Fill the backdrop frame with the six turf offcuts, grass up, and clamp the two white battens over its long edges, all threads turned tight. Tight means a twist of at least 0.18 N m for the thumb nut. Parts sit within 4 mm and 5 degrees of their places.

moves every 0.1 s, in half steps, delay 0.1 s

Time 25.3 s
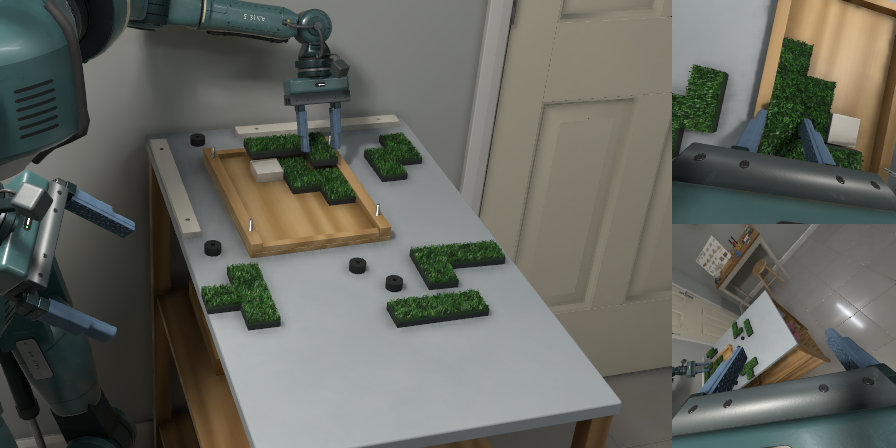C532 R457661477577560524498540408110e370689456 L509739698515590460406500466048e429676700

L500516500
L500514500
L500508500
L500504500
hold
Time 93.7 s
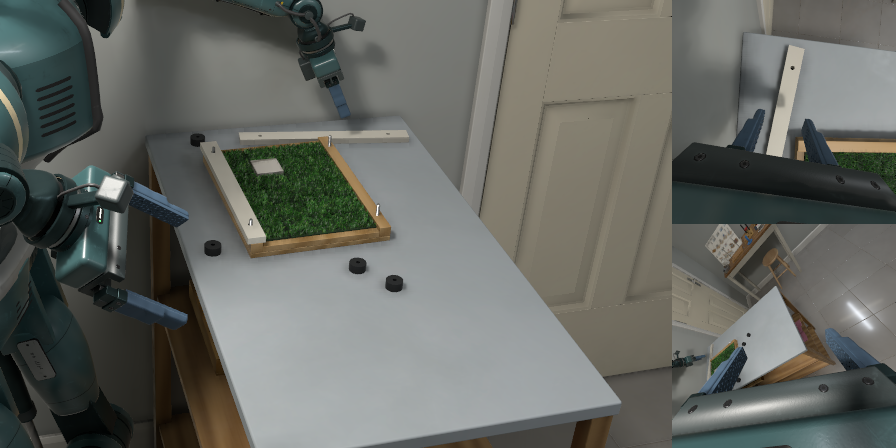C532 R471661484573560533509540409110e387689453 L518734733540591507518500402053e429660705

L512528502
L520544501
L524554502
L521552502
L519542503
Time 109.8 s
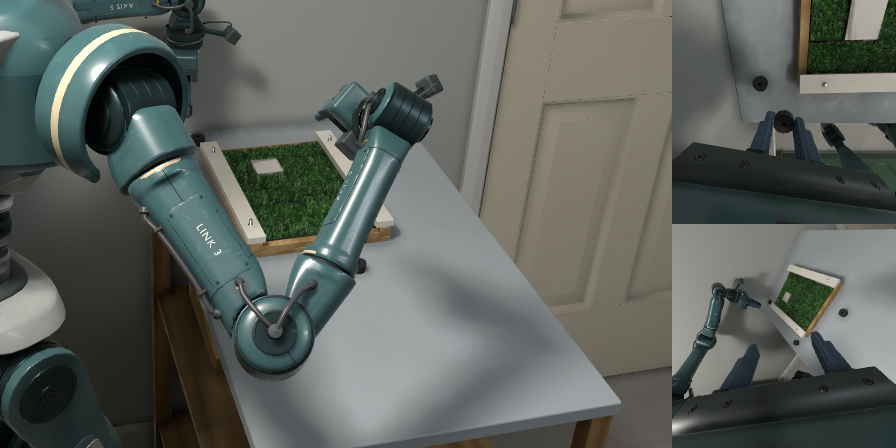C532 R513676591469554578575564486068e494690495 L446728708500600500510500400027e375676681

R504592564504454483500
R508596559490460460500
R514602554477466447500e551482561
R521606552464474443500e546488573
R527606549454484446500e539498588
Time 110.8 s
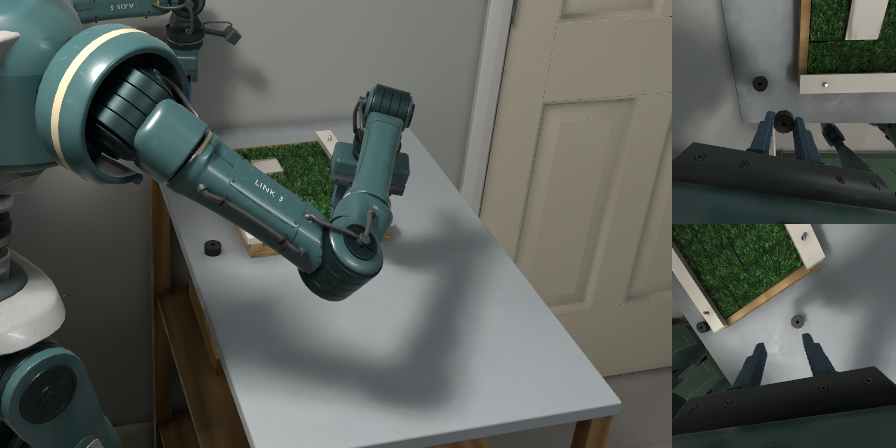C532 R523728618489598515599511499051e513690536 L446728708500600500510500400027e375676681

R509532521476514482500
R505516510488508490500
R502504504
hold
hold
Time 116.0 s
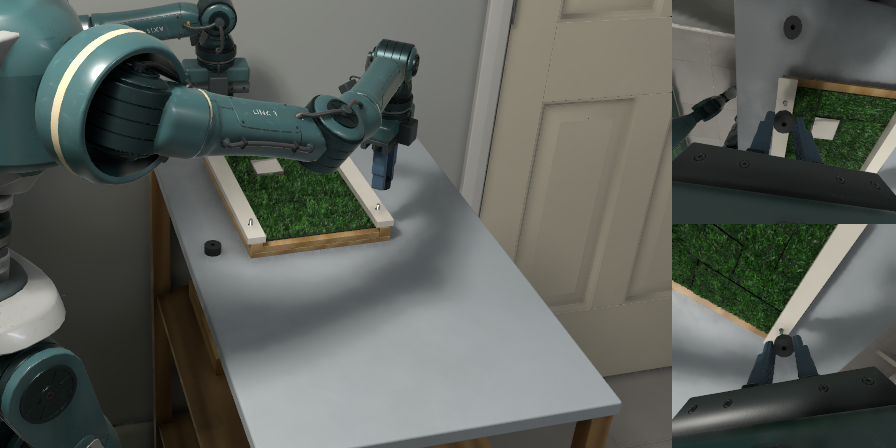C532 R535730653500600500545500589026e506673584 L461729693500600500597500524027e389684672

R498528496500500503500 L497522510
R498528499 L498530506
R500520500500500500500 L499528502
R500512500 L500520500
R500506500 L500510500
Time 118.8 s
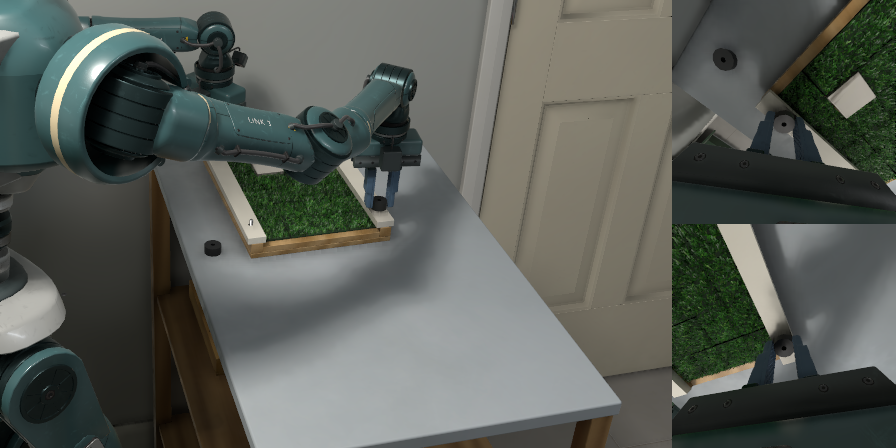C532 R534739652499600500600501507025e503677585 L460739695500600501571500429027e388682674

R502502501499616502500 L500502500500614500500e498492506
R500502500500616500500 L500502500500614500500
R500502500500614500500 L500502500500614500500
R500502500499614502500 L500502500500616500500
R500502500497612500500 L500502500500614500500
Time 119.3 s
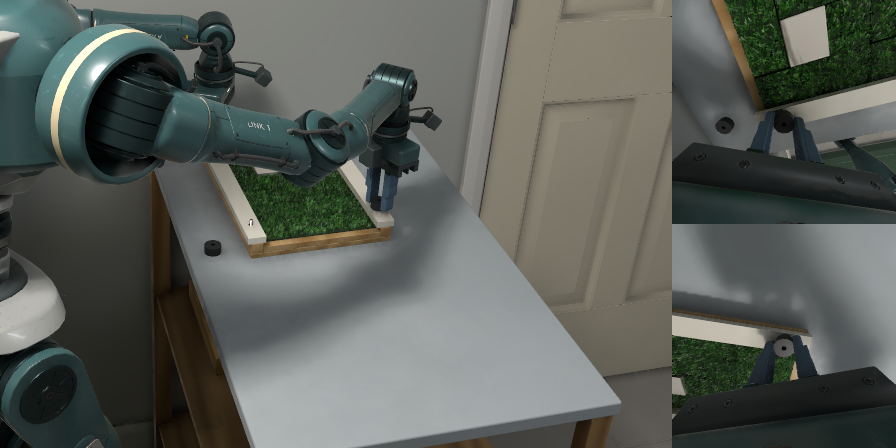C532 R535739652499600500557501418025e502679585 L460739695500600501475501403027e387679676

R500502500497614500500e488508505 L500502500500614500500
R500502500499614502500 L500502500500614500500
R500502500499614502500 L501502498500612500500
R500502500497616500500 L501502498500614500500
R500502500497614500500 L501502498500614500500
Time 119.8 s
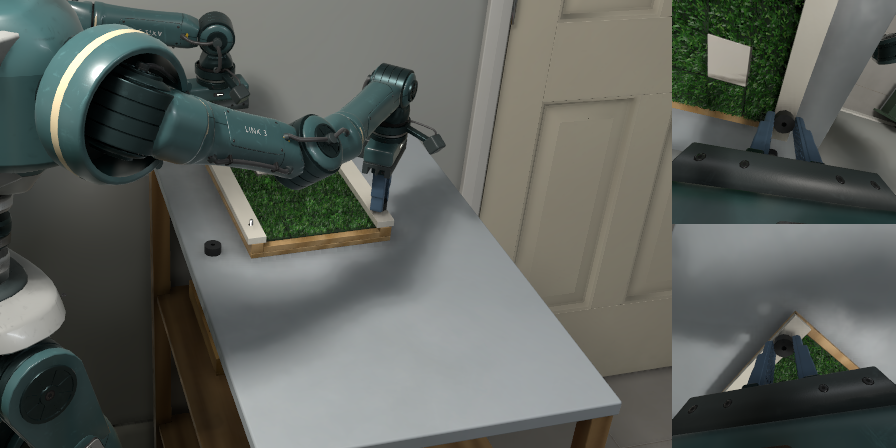C532 R535739652499600500459500409025e500681586 L460739695500600501404500471027e387675677

R500502500497612500500 L500502497500614500500
R500502500499614502500e503496500 L500502497500614500500e499498502
R500502500499616502500 L500502497500616500500
R500502500499614502500 L500502497499614502500
R500502500499608502500 L500502497499608502500
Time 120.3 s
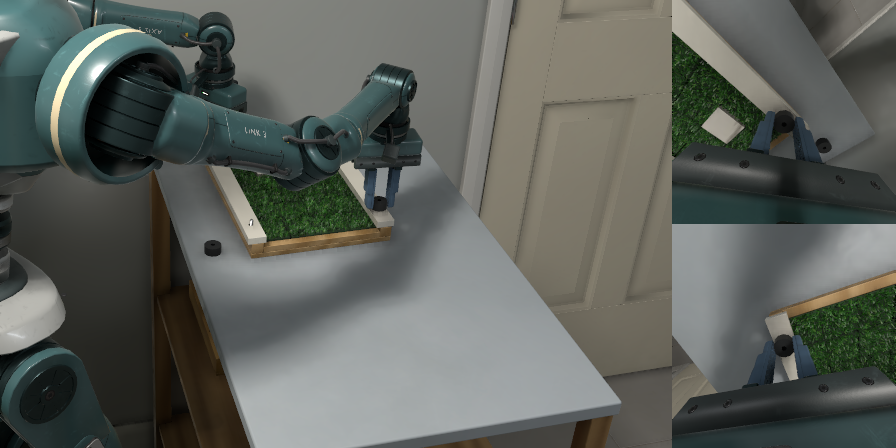C532 R535739652499600500401499488025e500681586 L460739695500600501426499567027e387673678

R500502500499568502500 L498502499499568502500
R500502500499526502500 L498502499499528502500
hold
hold
R500502500499500502510 L498502499500498500510
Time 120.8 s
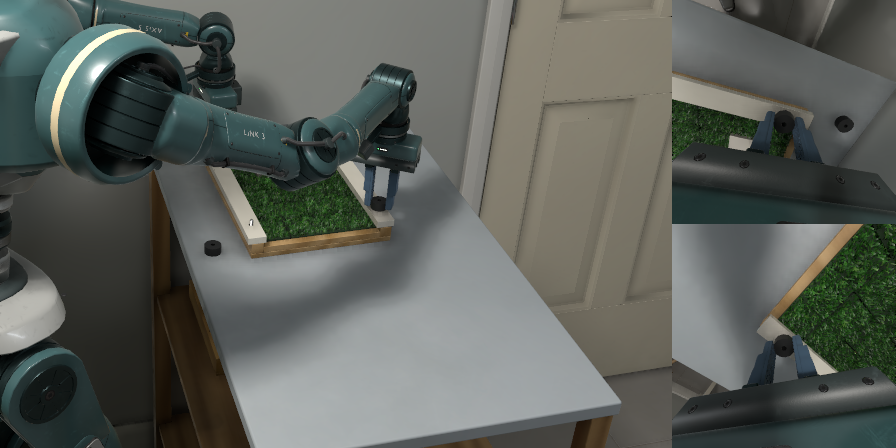C532 R534739652499600500404499529025e499682587 L460739695500600501460499592027e388672679

L498502499500498500508
hold
L502500501
R500500500500492500500 L503500500498492499500
R500500500500454500500 L500500500500454500500
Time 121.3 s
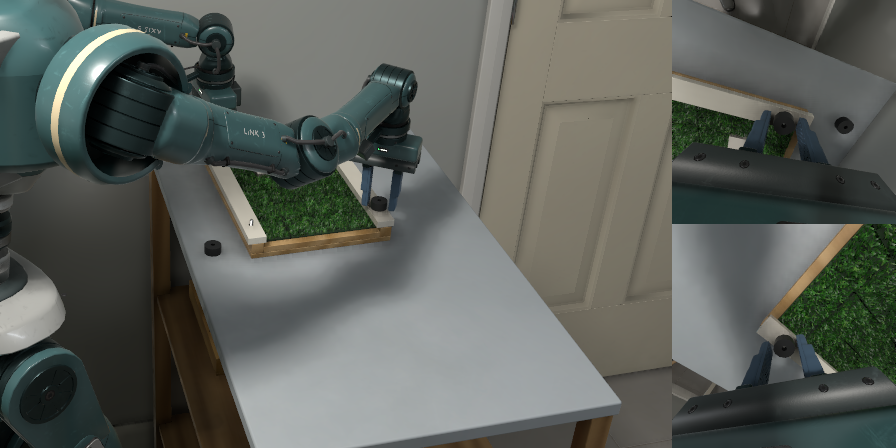C532 R534740652499600500404499528035e499681587 L460739695500600501459499591037e387672679

R500500500502412501500 L500500500500414500500
R500500500503392500500 L500500500500392500500
R501500498503388500500 L500500500500388500500
R500500500500386500500 L500500500500386500500
R502500501500386500500 L502500501500386500500
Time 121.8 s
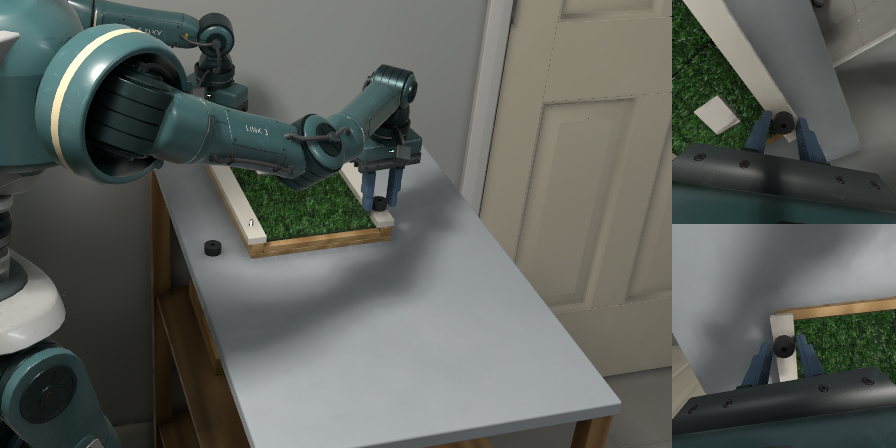C532 R534740652499600500414499449035e500680586 L460739695500600501405500532035e387674678

R500500500501388498500 L502500501500388500500e501516493
R501500498503386500500 L500500500500386500500
R500500500502386501500 L498500499500386500500
R502500501500386500500 L500498500500386500500
R499500502500386500500 L500500500500386500500
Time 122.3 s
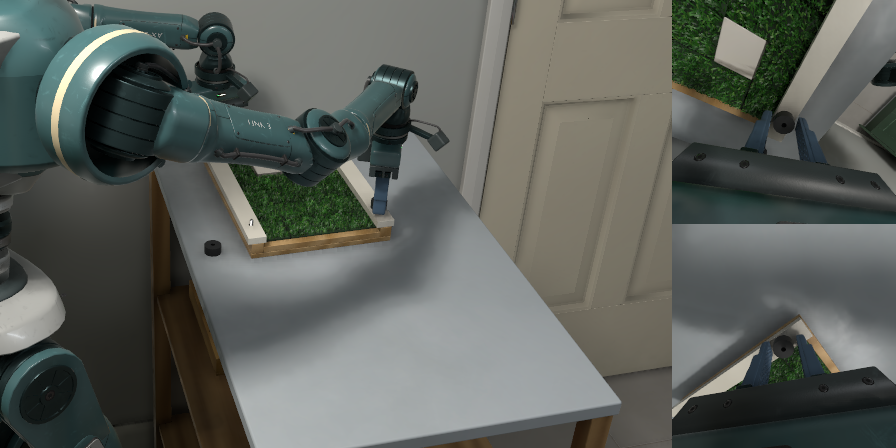C532 R535740652499600500500500400035e502678585 L460739695500600501424500435035e387677677

R500500500502386501500 L500500500500386500500
R500500500503388500500 L500500500500386500500
R500500500501388498500e501500498 L500500500500388500500
R500500500500386500500 L500500500500388500500
R499500502502386501500 L499500502500386500500e501518490
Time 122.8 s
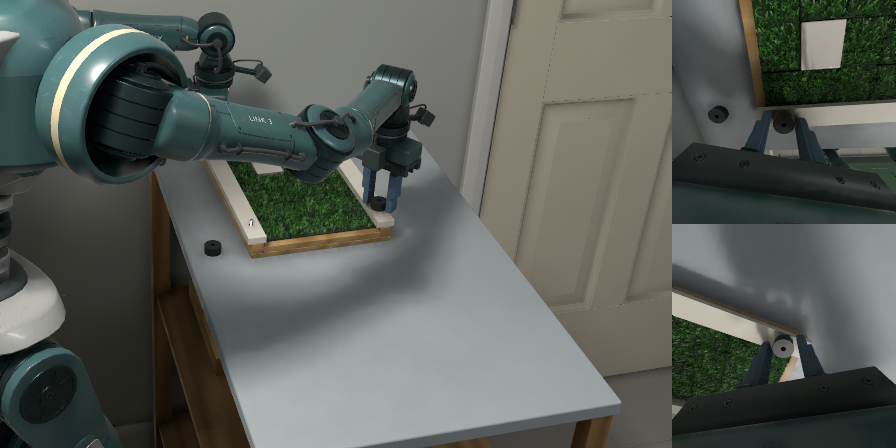C532 R535740652499600500585501448035e503677585 L460739695500600501516500401035e387679676

R500500500502386501500 L500502500500386500500
R500500500501386498500 L500500500500386500500
R500500500501386498500 L500500500500386500500
R500500500502388501500 L500500500500386500500
R500500500502388501500 L500500500502388501500
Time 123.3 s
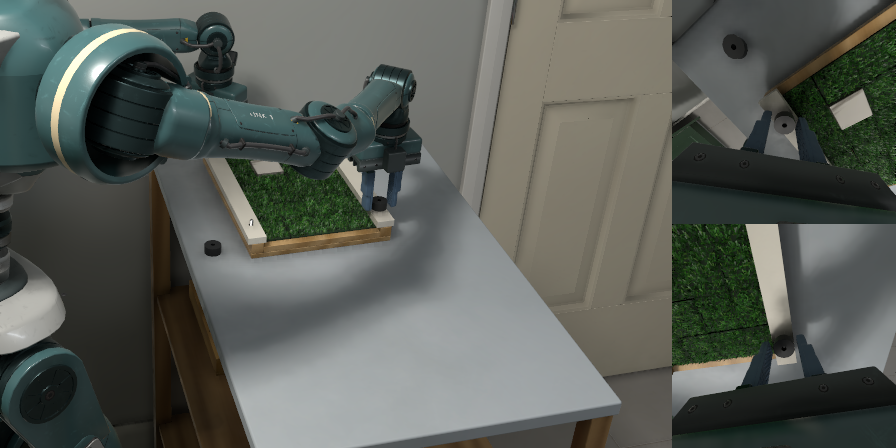C532 R535740652499600500589501546035e504675585 L460739695501600500593500463035e387683673

R500500500500386500500 L500500500500386500500
R498500499500386500500 L500500500500386500500e506520484
R498500499502386501500 L500500500500386500500
R500500500502386501500 L501500498499386502500
R500500500501386498500e500502500 L502500501500386500500
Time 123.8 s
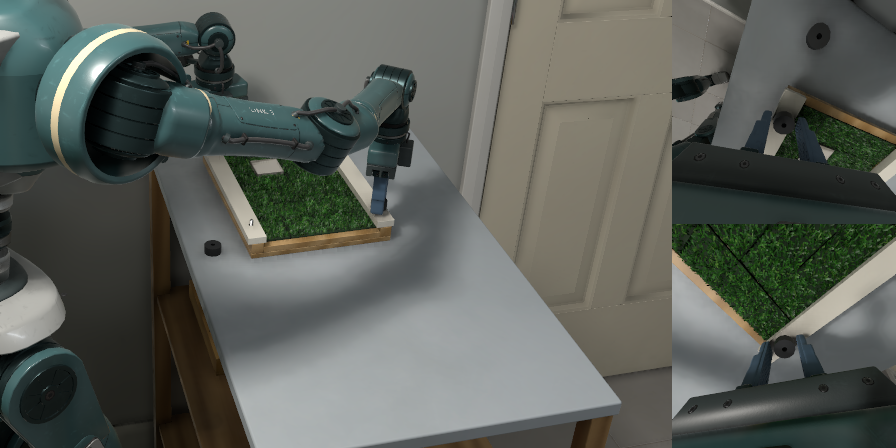C532 R534740652498600500507500600035e505674585 L460739695500600501580499560035e389688670

R500500500501386498500 L500500500500386500500
R500500497500396500488 L499500502500396500488
R501500498500432500500 L500500500500434500500
L500500500500474500500
hold
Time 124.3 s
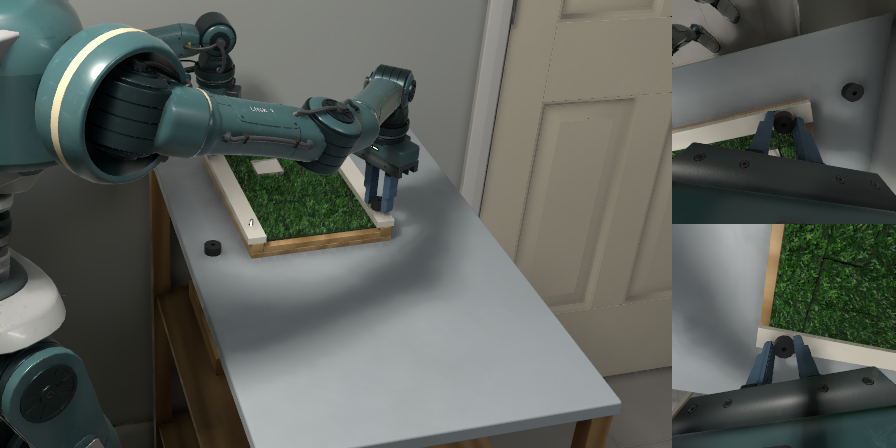C532 R534740652499600500431499573027e506673584 L460739695500600501511499599027e390691667

R500500500500508500500 L500500500500508500500
R500500500500546500495 L500500500500546500500
R500500500499588502500 L500500500500588500500
R500500500499610502500 L500500500500610500500
R502500501500612500500 L500500500500612500500e495490512
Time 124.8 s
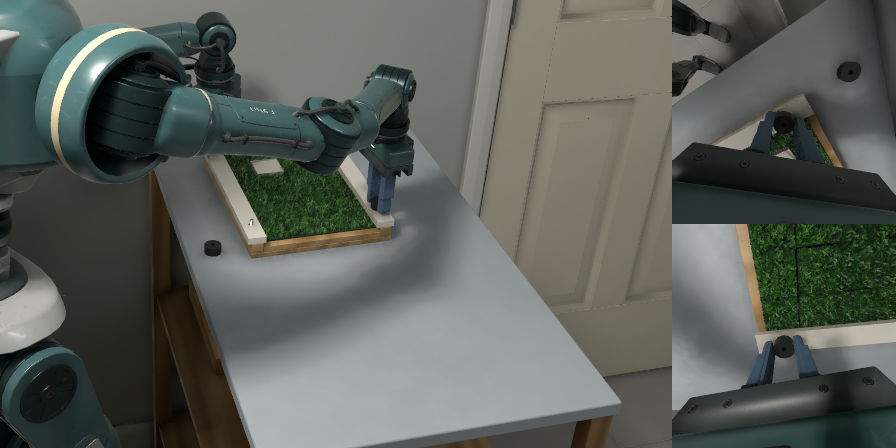C532 R534740652499600500467500594027e505673585 L460739695500600500549500587027e390689668

R502500501498614499500 L500500500500614500500
R502500501498614499500 L500500500500614500500
R503500500498614499500 L500500500500614500500
R501500498500614500500 L498500499500614500500
R501500498500612500500 L498500499500612500500
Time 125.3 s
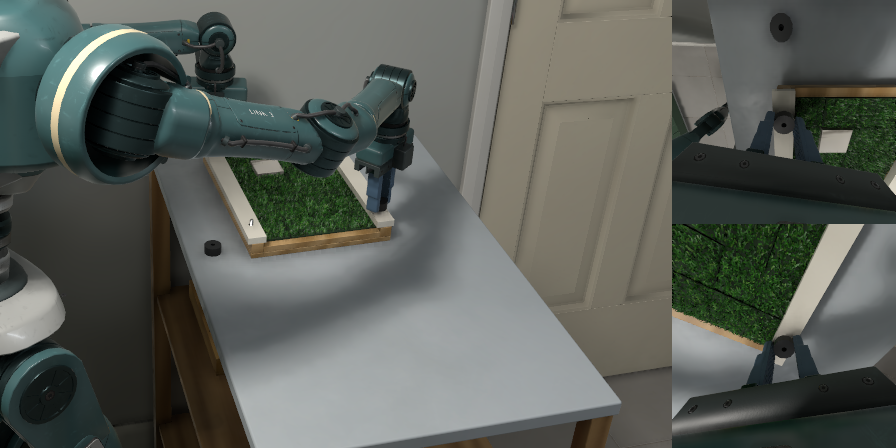C532 R534740653499600500564501577027e505674585 L460739695500600501600500502027e388686672

R501500498497612500500 L498500499500612500500
R501500498497614500500e489508507 L498500499500614500500
R501500498497614500500 L498502499500614500500
R501500498499614502500 L498502499500614500500
R501500498499614502500 L498502499500612500500e498494506
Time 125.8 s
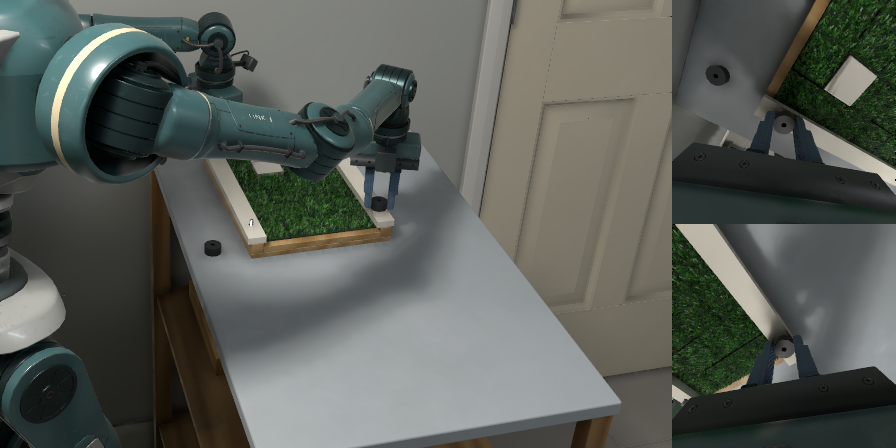C532 R535740653499600500599501486027e503676585 L461739695500600501554501416027e388681674

R501500498497614500500 L498502499500614500500
R500500497498612499500 L498502499500614500500
R500500497498614499500 L498502499500616500500
R498500499499614502500 L498502499500612500500
R498500499499614502500 L498502499500612500500
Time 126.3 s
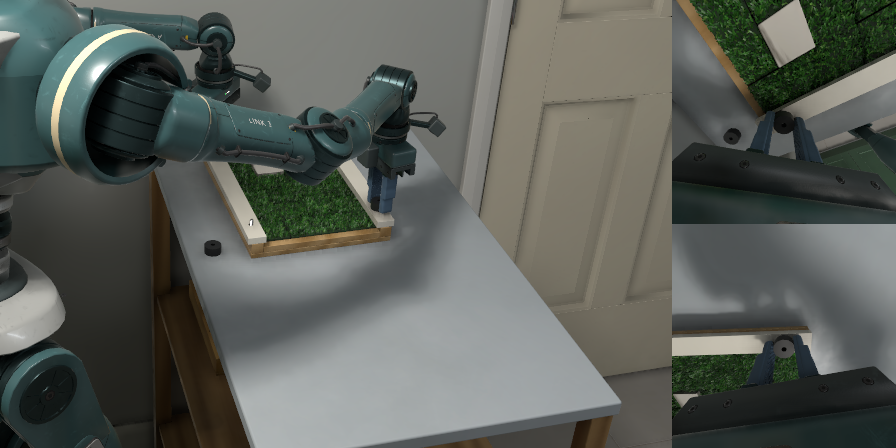C532 R535740652499600500539501408027e503678585 L461739695500600501455501411027e387678676

R500500500497612500500 L500502500500614500500
R500500500497612500500 L500502500500614500500
R498500499498614499500 L500502500500614500500
R498500499498614499500e492512501 L500502500500614500500
R500500500499614502500 L500502500500612500500
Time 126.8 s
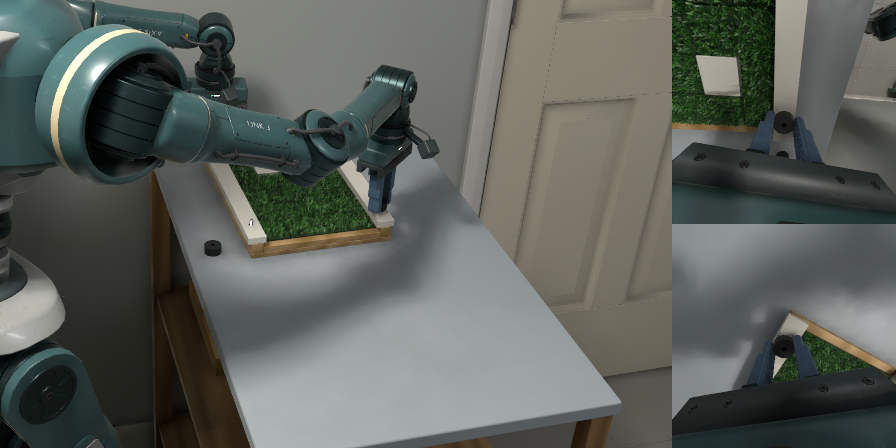C532 R535740652499600500441500419027e502679585 L460739695500600501400500492027e387675678

R499500502499616502500 L500502500500614500500e500498500
R499500502500614500500 L500502500500614500500
R499500502498614499500 L500502500500616500500
R499498502499604502500 L500502500500606500500
R500498500499568502500 L500502500500568500500
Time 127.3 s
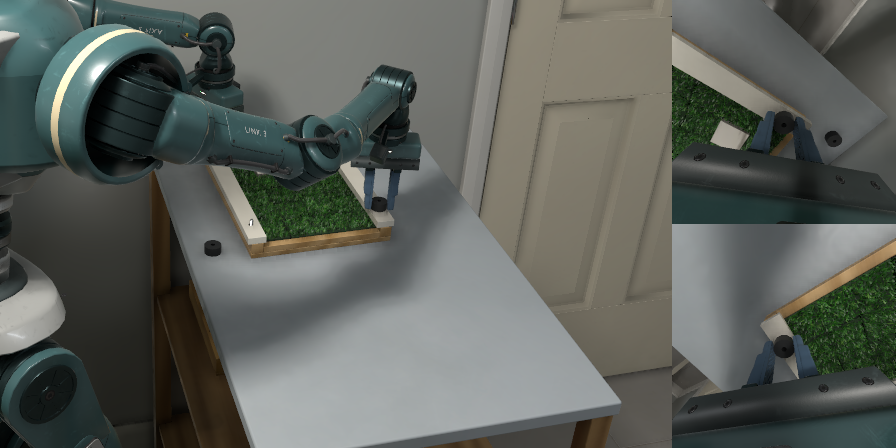C532 R534740652499600500400499509026e500681586 L460739695500600501442499581027e388673679

R500500500500526500500 L500502500500526500500
hold
hold
R500500500500500500510 L501502498500498500510
L501502498500498500508
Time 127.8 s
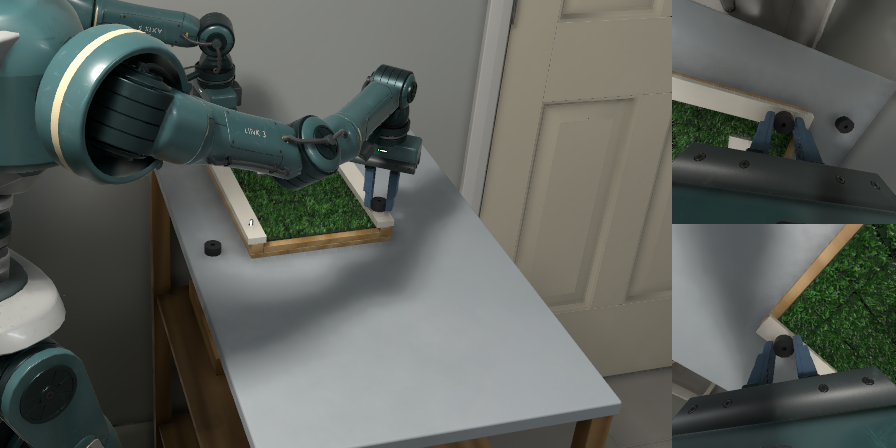C532 R534740652499600500404499529026e499681587 L460739695500600501460499591027e388672679

hold
L500498500500500500500
R500500500500492500500 L500498500500492500500
R500500500500454500500 L500500500500454500500
R500500500500412500500 L499500502500412500500
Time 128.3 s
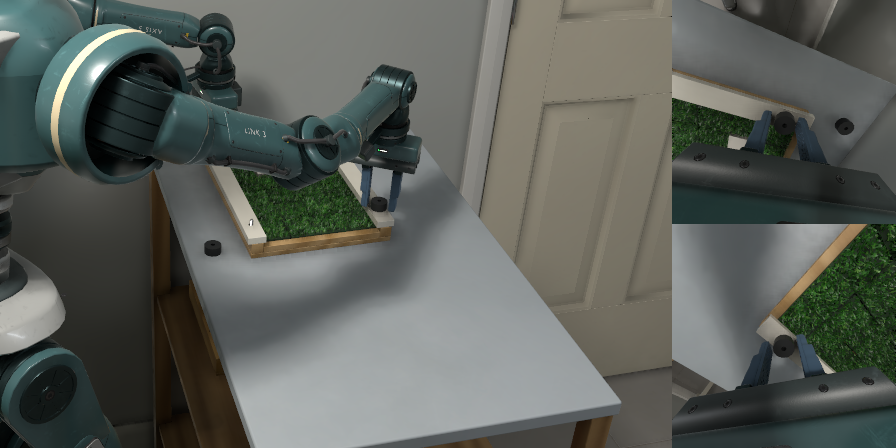C532 R534740652499600500403499524036e499681586 L461739695500600501454499589035e388672679

R501500498500390500500 L500500500500392500500
R500498500502388501500 L500500500500388500500
R500500500502388501500 L500500500500386500500
R502500501503386500500e501498498 L502500501500386500500
R502500501501384498500 L502500501500386500500e501516493
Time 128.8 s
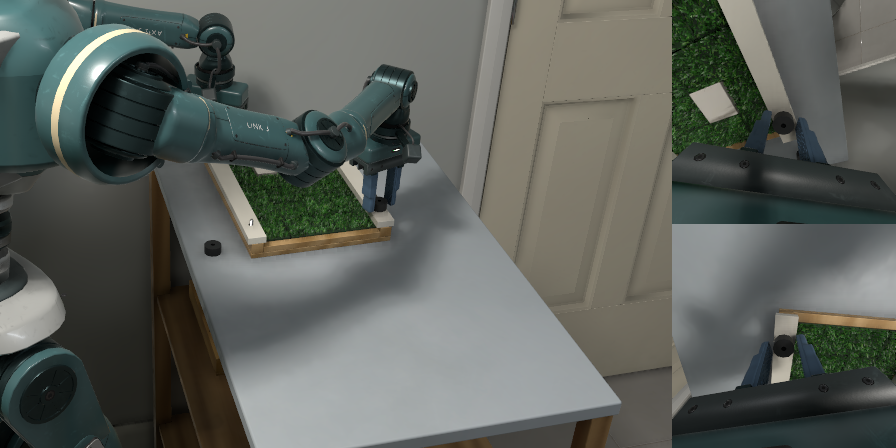C532 R534740652498600500426499433036e501679586 L460739695500600501401500512035e387674678

R500500500500384500500 L500500500500386500500
R500500500500386500500 L498500499500386500500
R500500500502386501500 L500500500500384500500
R500500500503386500500 L500500500500386500500
R500500500503388500500 L500500500500388500500
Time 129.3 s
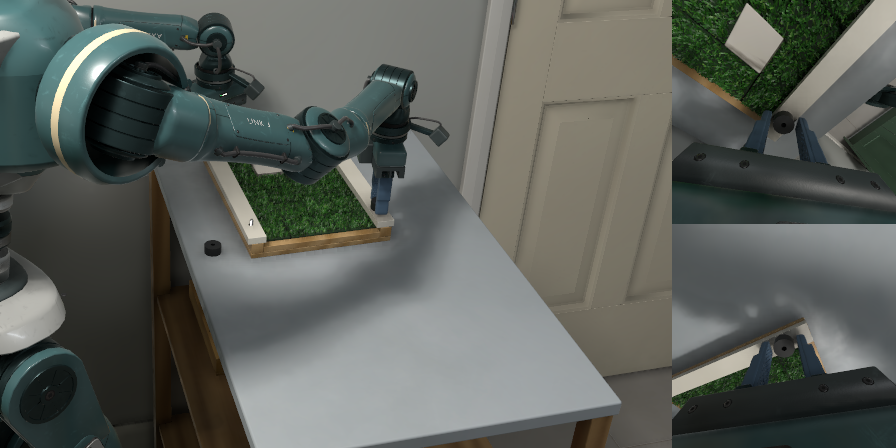C532 R535740652498600500520500402036e502678586 L460739695500600500439501421035e387677677

R500500500500386500500 L500500500500386500500
R500500500500386500500 L500500500500386500500
R499500502502386501500 L500500500500386500500
R500500500502386501500 L500500500502386501500e503518490
R500500500503388500500 L500500500500388500500
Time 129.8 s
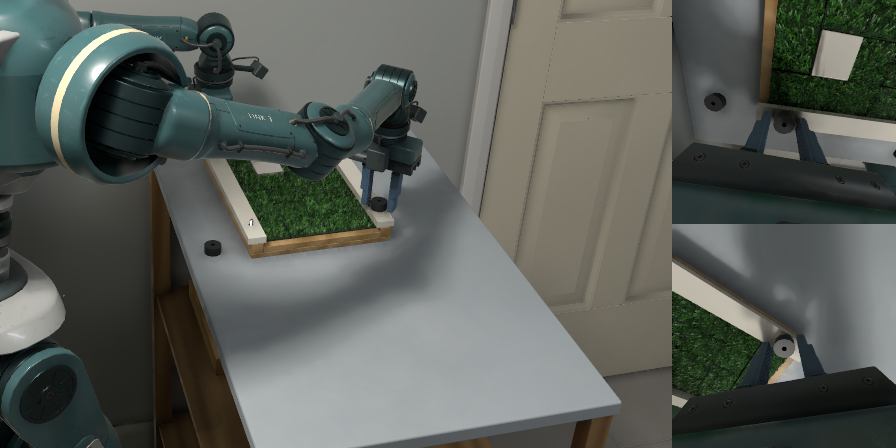C532 R534740653498600500594501466036e503676586 L460739695501600501536500407035e387680675

R500500500503386500500 L500500500500386500500
R500500500500386500500 L500500500500386500500
R500500500500386500500 L500500500500386500500
R499500502502386501500e497500500 L500500500500386500500
R498500499502386501500 L500500500500386500500
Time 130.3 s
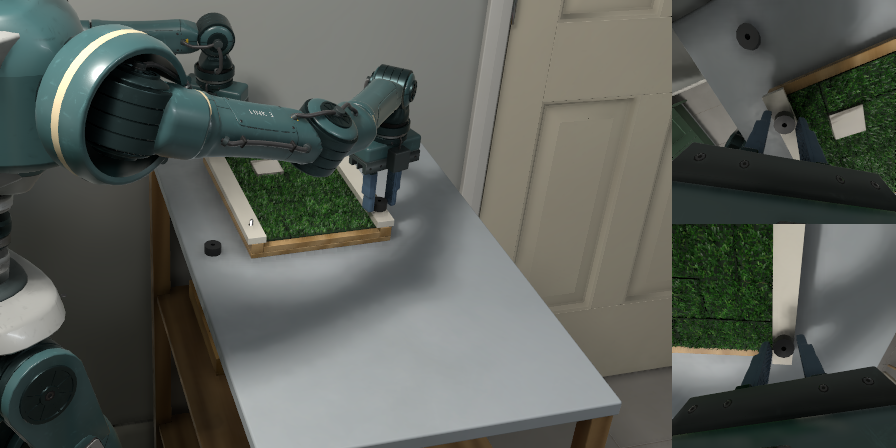C532 R535740652499600500578501563036e505674585 L460739695500600501598500482035e388684673

R498502499500386500500 L500500500500386500500
R500500500501386498500 L500500500500386500500e507520482
R500500500503388500500 L501500498500388500500
R501500498502386501500 L500500500500386500500
R501500498500386500500 L502500501500386500500
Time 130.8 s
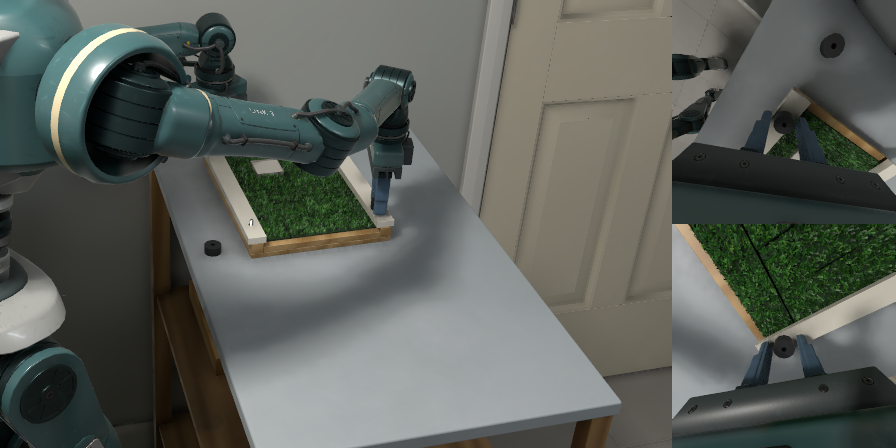C532 R534740652499600500486500599036e505674585 L460739695500600501566499575035e389688669

R500500500500394500487 L499500502500394500488
R500500500500434500500 L500500500500434500500
R500500500500474500500 L500500500500474500500
hold
R500500500500506500500 L500500500500508500500
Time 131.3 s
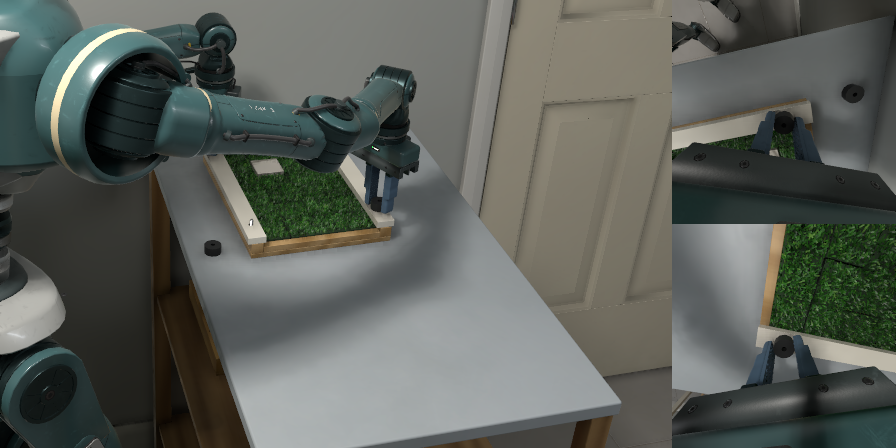C532 R534740652499600500431499573027e506673585 L460739695500600501510499599026e390691667

R500500500500546500500 L500500500500546500497
R500500500500588500500 L500500500500586500500
R500500500500610500500 L500500500500608500500
R500500500500612500500 L500500500500612500500
R500500500499612502500e493510502 L500500500500614500500
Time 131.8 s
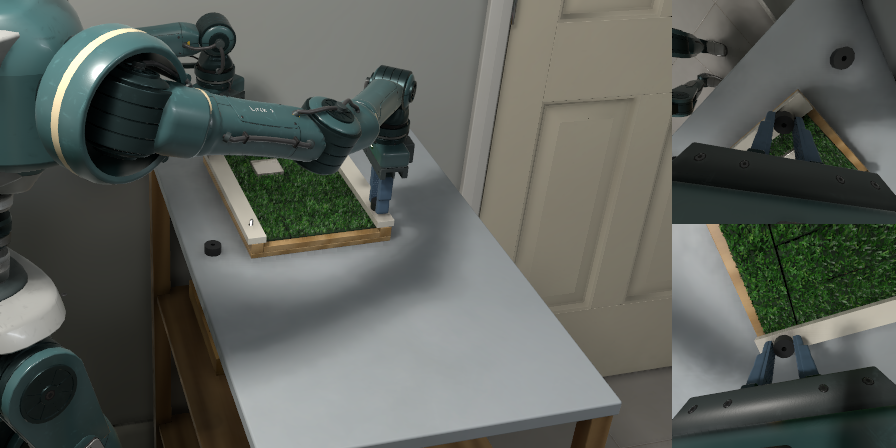C532 R534740652499600500487500599027e506673585 L460739695500600501566499575026e389689669

R500500500497612500500 L500500500500614500500
R500500500497614500500 L498500499500614500500
R500500500498616499500 L498500499500614500500e495490509
R500500500498614499500 L498500499500612500500
R500500500500614500500 L498500499500616500500
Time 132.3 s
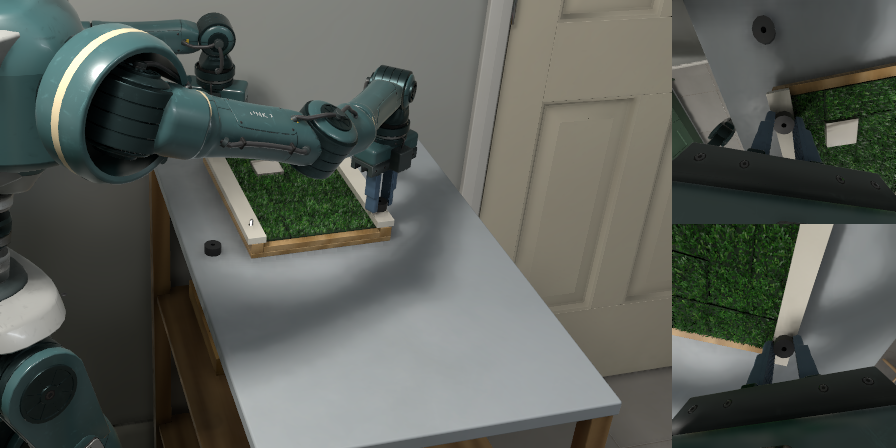C532 R534740652499600500578501562027e504675585 L461739695500600501598500482026e388684672

R500500500499612502500 L498500499500614500500
R500500500499614502500 L498500499500614500500
R500500500497614500500 L498500499500614500500
R500500500498614499500 L498500499500614500500
R500500500500612500500 L498500499500612500500
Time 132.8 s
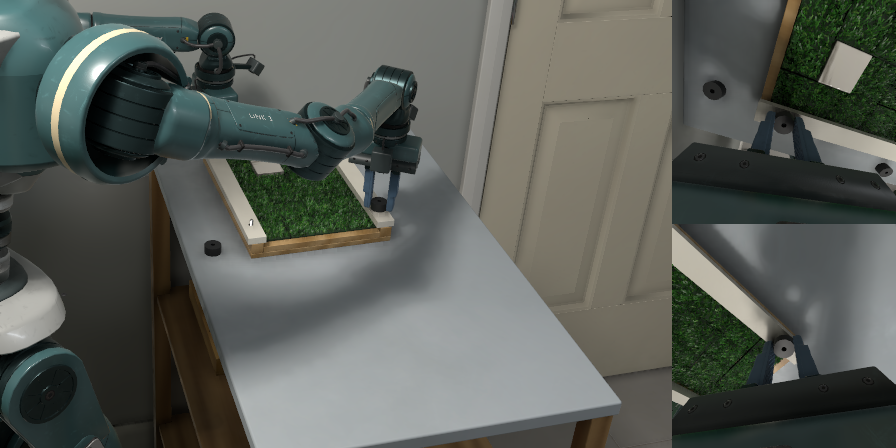C532 R535740652499600500594501465027e504676585 L461739695500600501535500406026e387680675

R500500500500612500500e494510500 L497500500500612500500e499494504
R500500500499614502500 L497502500500614500500
R500500500499614502500 L497502500502614501500
R500500500498614499500 L497502500502612501500
R500498500498614499500 L499502502500614500500
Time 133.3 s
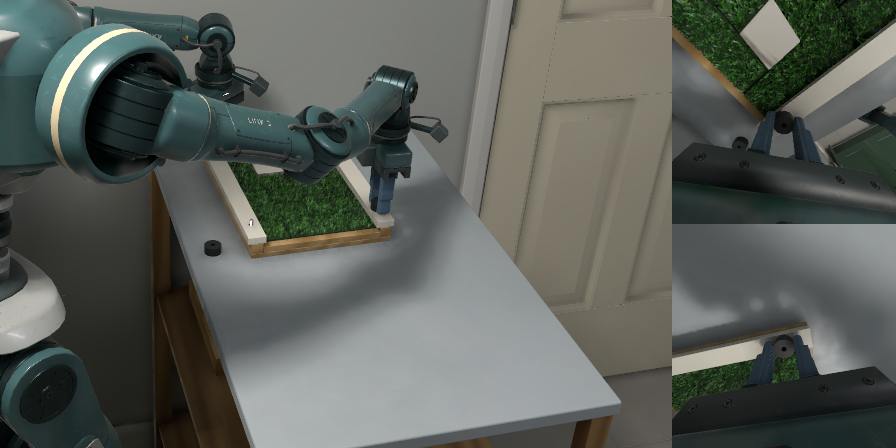C532 R535740652498600500519500402027e502677586 L461739695500600501438501422026e387678676

R500498500498614499500 L499502502500614500500
R500498500499614502500 L499502502500614500500
R500498500499614502500 L500502500500614500500
R500498500497614500500e489508504 L500502500500614500500
R500498500497614500500 L500502500500614500500
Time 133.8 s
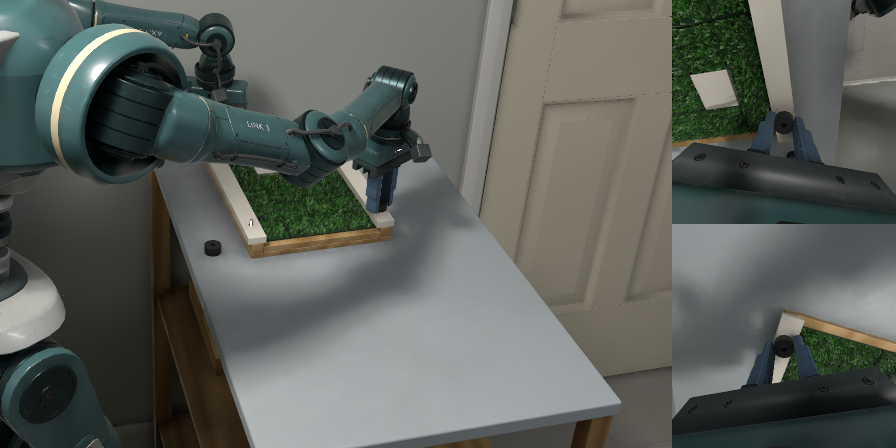C532 R535740652499600500425499433027e501679586 L460739695500600501401500513026e387674678

R500498500500612500500 L500502500500612500500
R499498502500612500500 L500502500500614500500
R499498502499608502500 L500502500500608500500
R499498502499570502500 L500502500500568500500
L500502500500526500500
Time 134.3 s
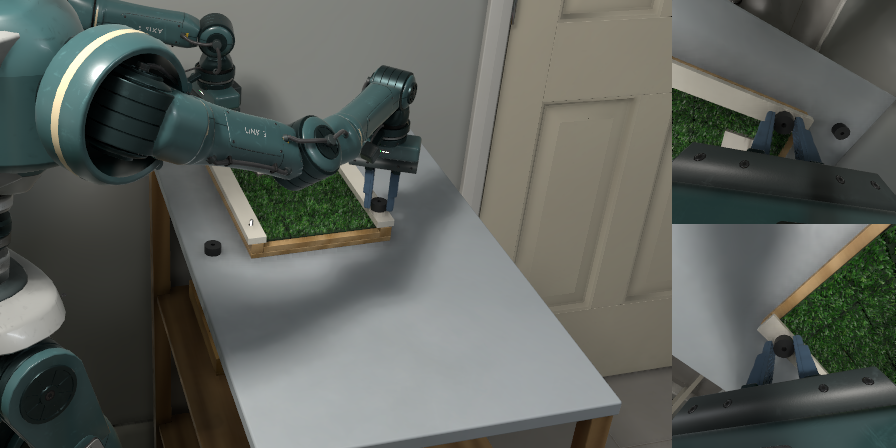C532 R534740652499600500403499524027e500681586 L460739695500600501455499589026e388672679

R500498500500504500500
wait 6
R500496500
hold
hold
R500496500500500500510 L500502500500500500509
R500496500500500500508
L501500498
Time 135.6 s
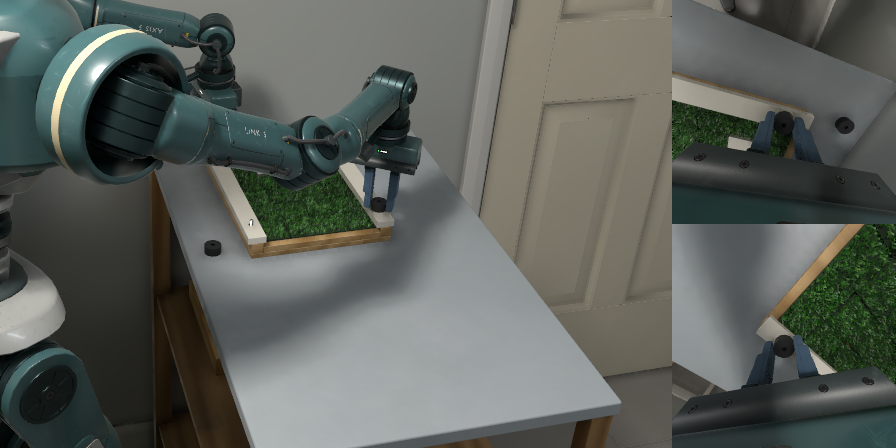C532 R534740652499600500404499529028e499681586 L460739695500600501460499591031e388671679

hold
R500502500500476500500 L501498498500474500500
R500502500500432500500 L500500500500432500500e495510496
R500502500500398500500 L500500500500400500500
R500500500500386500500 L500500500500386500500
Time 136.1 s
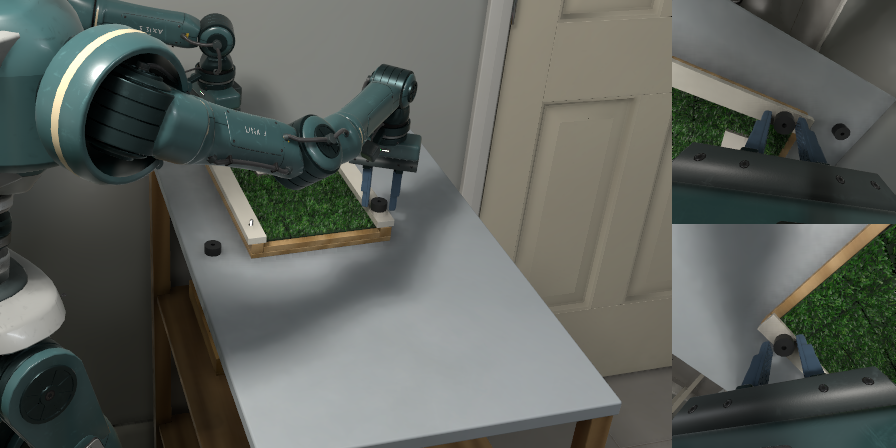C532 R535740652499600500400499508035e500681586 L460739695500600501441499581035e388672679

R500500500502386501500 L500500500500386500500
R500500500503388500500 L500500500500386500500
R501500498503388500500e504502498 L502500501500386500500
R500500500500386500500 L500500500500386500500
R499502502500386500500 L499500502500388500500
